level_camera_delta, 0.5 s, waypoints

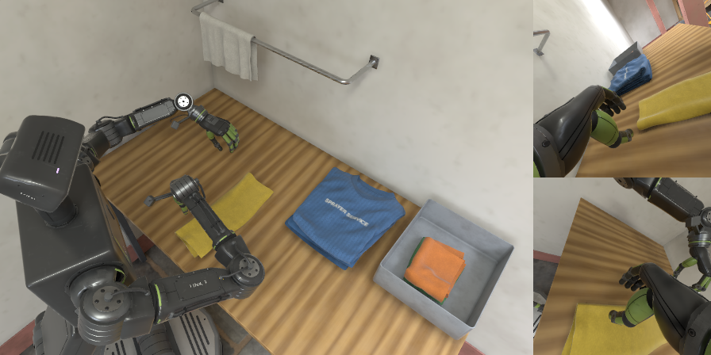R -285 990 724, 0 100 2, -39 -2 92, 56, tips 15 12 124, 21 82 125, 4 82 125, -12 83 122, -28 85 109. L -153 967 960, 31 94 -16, -84 35 41, 40, tips 14 -19 124, 21 -74 125, 4 -74 125, -13 -75 121, -28 -77 109. Base. Camera 1924, 0 76 65, 100 0 0

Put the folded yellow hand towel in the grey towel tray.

R529502509500524500506t500497500i500504500m500504500r500504500l500502500 L500500500500500500501t500500500i500500500m500500500r500500500l500500500 B500500500
